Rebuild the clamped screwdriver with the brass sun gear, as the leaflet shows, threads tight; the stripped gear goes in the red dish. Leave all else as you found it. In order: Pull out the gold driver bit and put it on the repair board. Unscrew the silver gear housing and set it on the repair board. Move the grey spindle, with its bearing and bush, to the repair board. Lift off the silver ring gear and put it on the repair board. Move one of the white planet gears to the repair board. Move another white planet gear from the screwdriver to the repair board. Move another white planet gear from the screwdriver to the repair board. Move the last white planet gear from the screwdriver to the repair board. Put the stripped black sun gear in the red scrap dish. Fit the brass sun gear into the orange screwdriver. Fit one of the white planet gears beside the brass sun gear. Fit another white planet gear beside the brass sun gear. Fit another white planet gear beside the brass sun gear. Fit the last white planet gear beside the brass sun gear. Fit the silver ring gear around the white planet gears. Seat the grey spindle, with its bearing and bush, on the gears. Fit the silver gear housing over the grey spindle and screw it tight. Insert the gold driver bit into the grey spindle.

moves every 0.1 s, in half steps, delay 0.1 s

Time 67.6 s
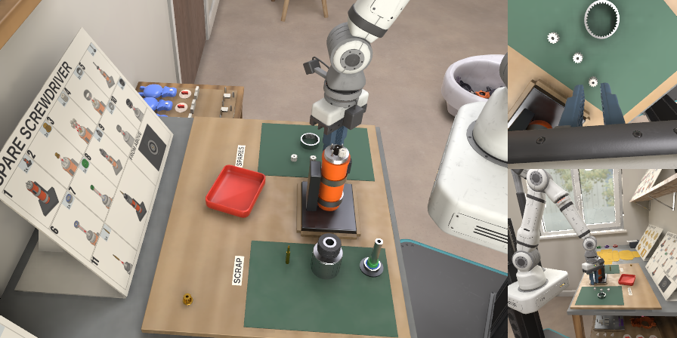C544 R539664442500600500575500566020e588528443

R500408477
R498412471
R498416458
R498424446
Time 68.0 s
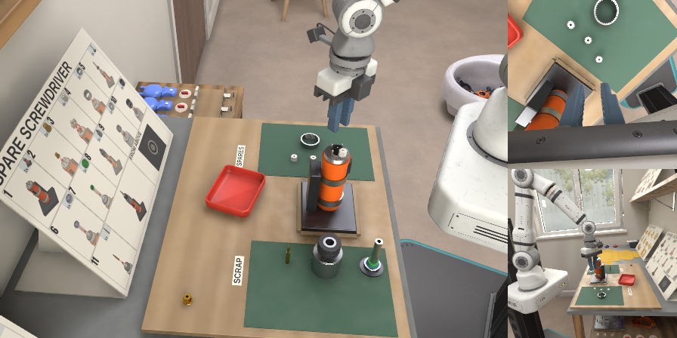C544 R538644437500600500575500566020e605523442

R497438431
R496454421
R495474415
R496490417
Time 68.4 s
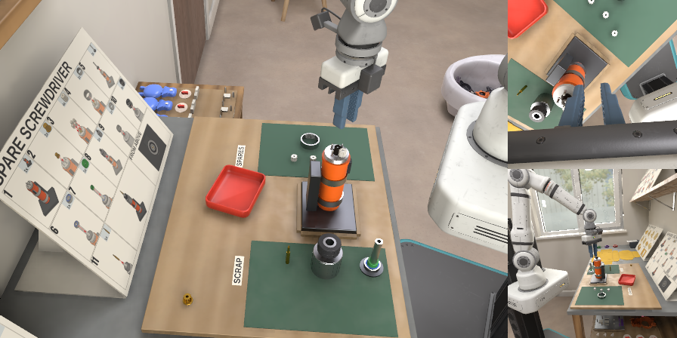C544 R537631421500600500575500566020e613521440

R496508436
R498520458
R499528479
R500530494
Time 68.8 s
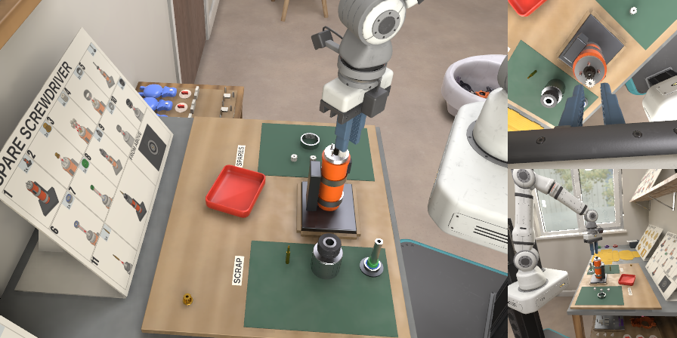C544 R537633409500600500575500566020e609522436

R500524500
R501514502
R500506500
R500502500
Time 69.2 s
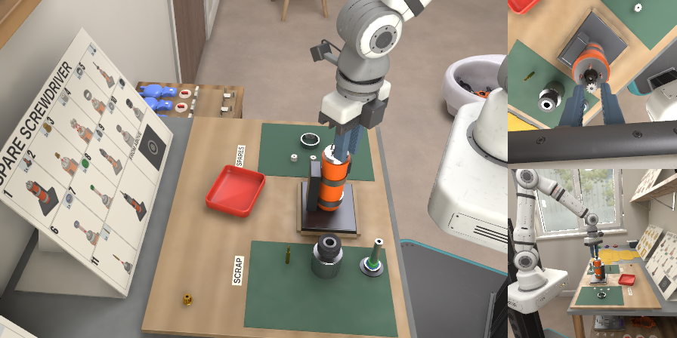C544 R537638408500600500575500566020e606523435

hold
R500500500500500500480
hold
hold
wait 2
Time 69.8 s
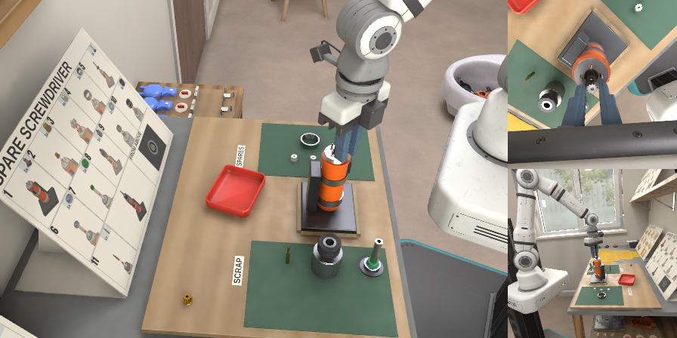C544 R537638408500600500575500566011e606523435

hold
hold
hold
R500484500
R501468502
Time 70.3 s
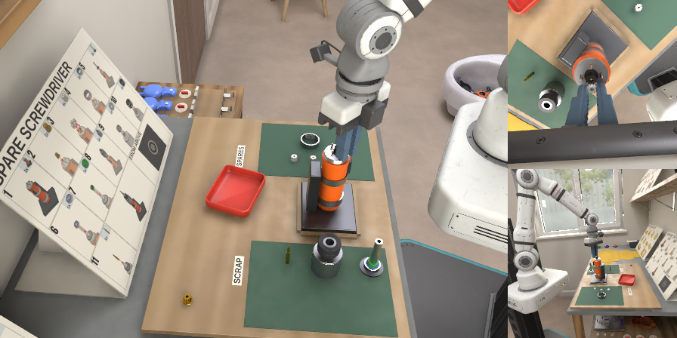C544 R537638408500600500575500566010e606523435

R501460515
R502462531
R503478558
R504500583
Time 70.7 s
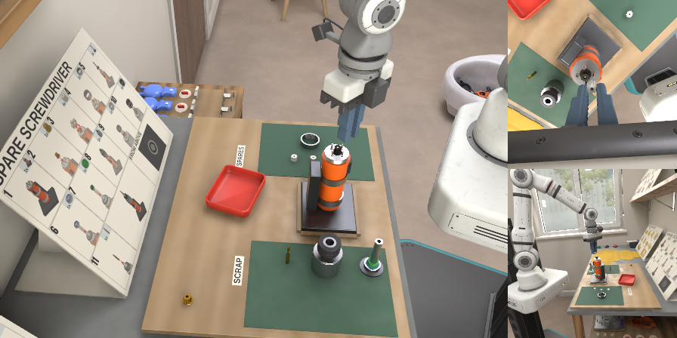C544 R537630413500600499575501566010e611522438

R505524594
R505542594
R505558587
R504570579
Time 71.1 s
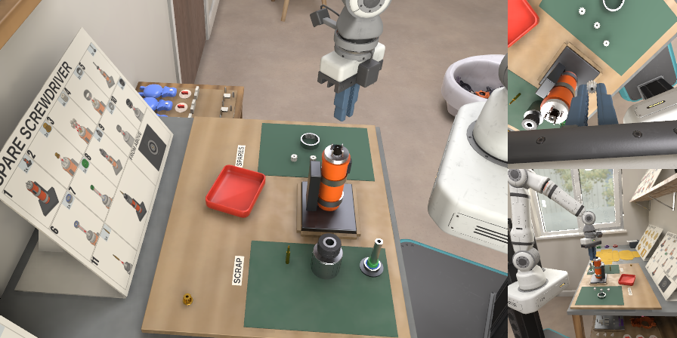C544 R539636433500600499575501566010e613521441

R505580568
R503590556
R503596544
R502598531
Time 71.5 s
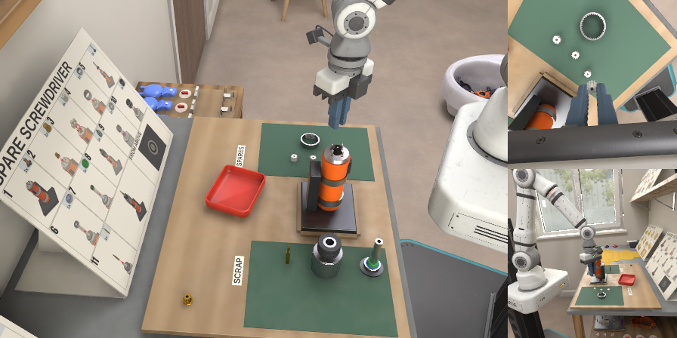C544 R540654447500600499575500566010e601524444

R502588518
R501574510
R501552504
R502534499
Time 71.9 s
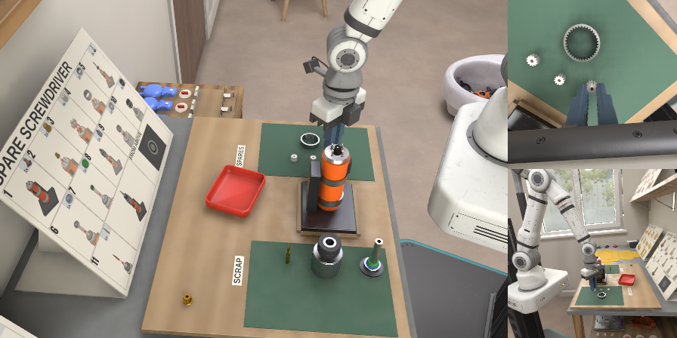C544 R540672451500600500575500566010e584530447

R502518499
R500510500
R500504500
hold
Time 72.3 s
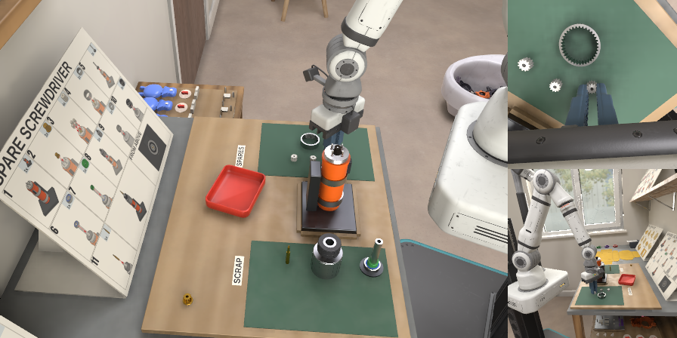C544 R540675450500600500575500566010e579533447

hold
R500504500500500500510
hold
hold
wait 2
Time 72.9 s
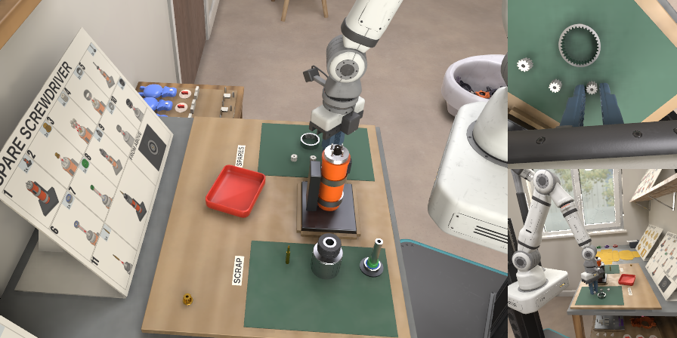C544 R540676451500600500575500566020e579533447

hold
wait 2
R500486500
R500468500499502498504
R501444496494510496500
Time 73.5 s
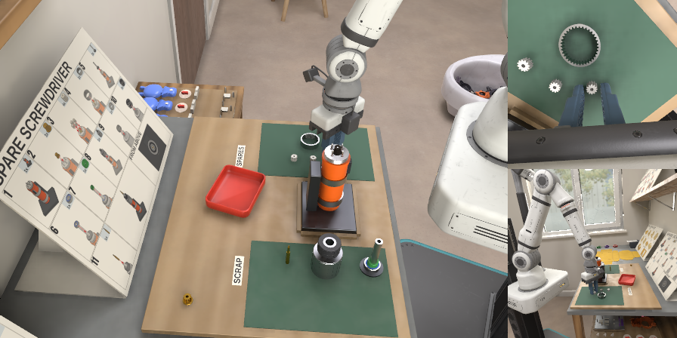C544 R540675450500600500575500566020e580532447

R502426487488520491500
R499410473480530486500
R497402456473540482500
R493404439469544483500
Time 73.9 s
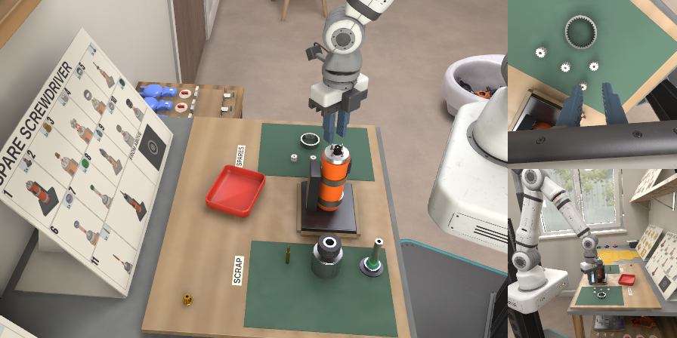C544 R540660447505599491584500555024e592527447

R491408427465546485500
R487416414464548487500
R484426406463548490500
R483440402466542493500
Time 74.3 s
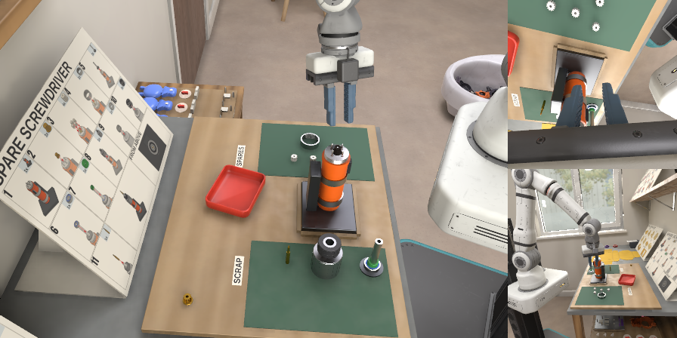C544 R538640432508593464597501523024e603523446

R482454407471536497500
R485474427478526499500
R492494452485516501500
R496510476
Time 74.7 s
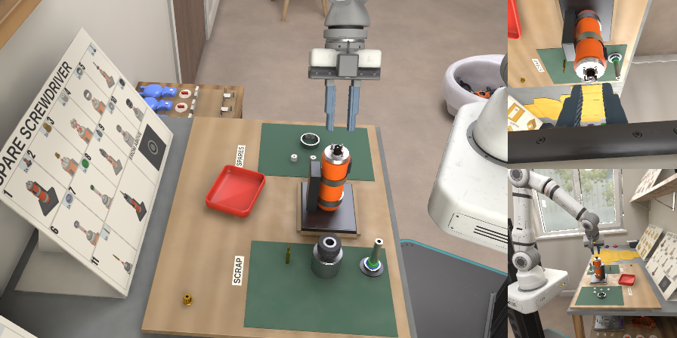C544 R534629413498584445600500496024e608522444

R497518492
R500514500
hold
hold
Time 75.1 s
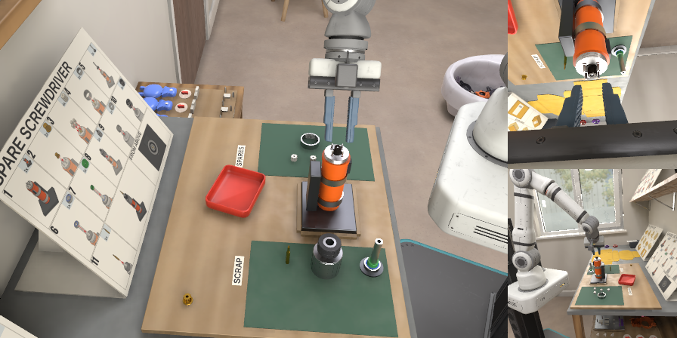C544 R534632410496582443600500493024e606522443

hold
R500512500
R502522499
R502520499
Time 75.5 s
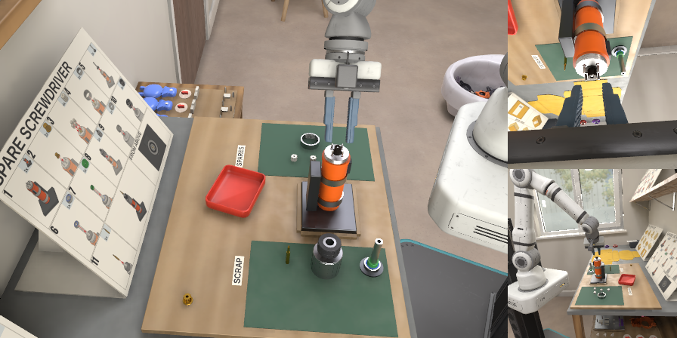C544 R534633410496582443600500493024e605523443

R500512500
hold
hold
R500498500500500500476
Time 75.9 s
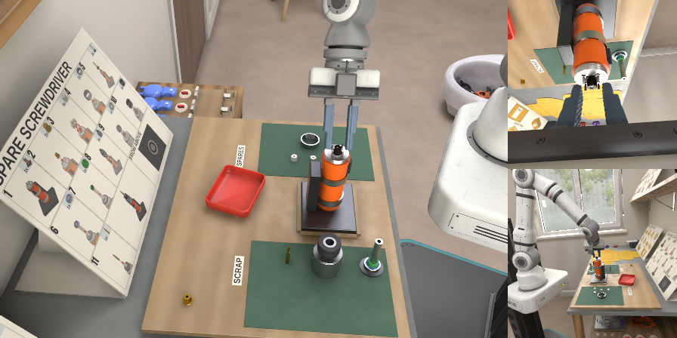C544 R534636410496582443600500493024e603523443

hold
R500500500
hold
hold
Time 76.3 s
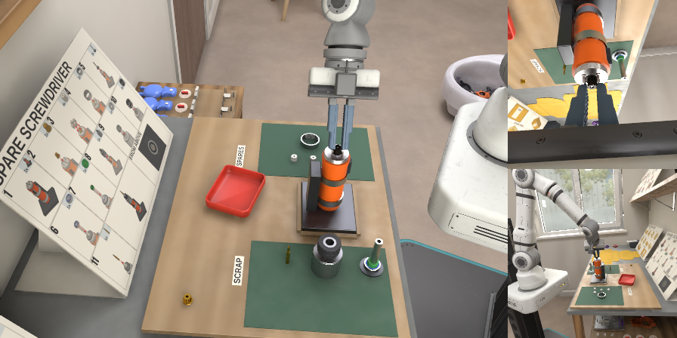C544 R534636410496582443600500493010e603523443

hold
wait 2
R500482500
R498466501
R492458503
